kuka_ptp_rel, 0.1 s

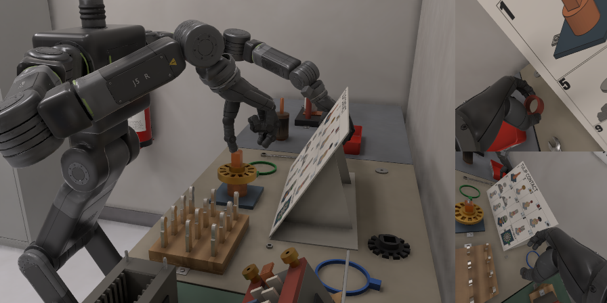R joints 78 61 -57 102 92 -76 -6, 480 -257 1153, 0 0 -100, 71 70 0, 50, tips 15 14 124, 24 79 126, 6 79 125, -10 40 66, -21 39 59. L joints 88 49 -102 80 64 -48 47, 610 306 982, 0 1 -100, -100 -3 0, 39, tips 15 -21 124, 24 -74 125, 6 -75 125, -10 -41 58, -22 -41 52. Torso joints 378. Base. Camera 677 -1010 1430, -28 89 -36, 95 30 -1

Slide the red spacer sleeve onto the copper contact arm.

R: PTP_REL {A1 0.00, A2 -0.04, A3 -0.01, A4 -0.08, A5 -0.01, A6 0.00, A7 -0.04}
R: GRIP(50.0)
L: PTP_REL {A1 2.03, A2 1.84, A3 0.82, A4 5.62, A5 -1.31, A6 -4.88, A7 4.41}
L: GRIP(23.7)
L: SET_thumb({thumb_x 0.0, thumb_y -3.1, thumb_z -2.1})
L: SET_index({index_x 0.0, index_y 2.0, index_z -0.5})
L: SET_middle({middle_x -0.3, middle_y 1.5, middle_z -1.0})
L: SET_ring({ring_x 0.1, ring_y -0.8, ring_z -1.1})
